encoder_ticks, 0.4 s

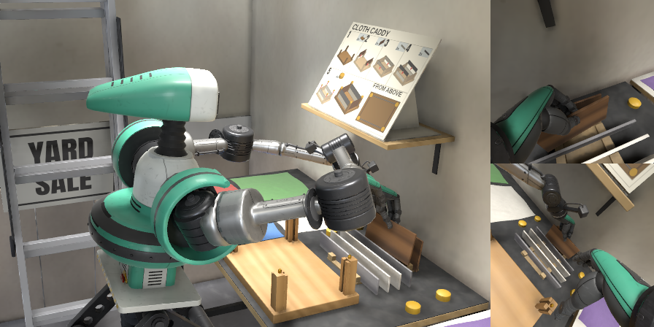R joints 123 46 -105 114 -102 63 -124, 512 -80 1044, 0 0 -100, 96 30 0, 96, tips 15 -12 123, 21 106 124, 4 106 125, -13 107 122, -28 104 102. L joints 94 19 -97 54 88 -38 46, 718 26 924, -1 -46 -89, -100 0 1, 0, tips 17 -40 124, 22 -56 126, 4 -53 125, -13 -51 121, -27 -50 109. Torso joints 240. Base. Camera -305 -1227 1660, 38 86 -34, 92 -40 2
3450,2568,854,3343,883,2770,638,96,15,-12,123,21,106,124,4,106,125,-13,107,122,-28,104,102,3117,2267,947,2664,3050,1621,2574,0,17,-40,124,22,-56,126,4,-53,125,-13,-51,121,-27,-50,109,240,0,0,2048

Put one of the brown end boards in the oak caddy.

3450,2568,854,3343,883,2770,638,96,15,-12,123,21,106,124,4,106,125,-13,107,122,-28,104,102,3141,2334,932,2785,2975,1674,2622,0,19,-77,103,19,-31,114,5,-45,120,-12,-47,120,-27,-50,109,240,0,0,2048
